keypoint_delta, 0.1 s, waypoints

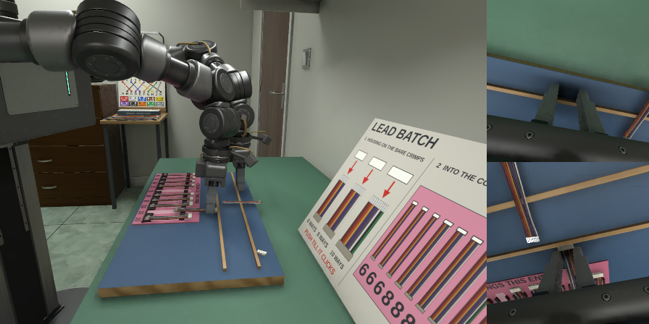R -74 305 648, -12 99 -2, 13 0 -99, 17. L -2 307 805, 4 100 0, 13 0 -99, 28. Camera 339, 1 28 96, 100 -2 0

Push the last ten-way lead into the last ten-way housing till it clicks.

R513499502511500484507500517 L490515499492500498493500499
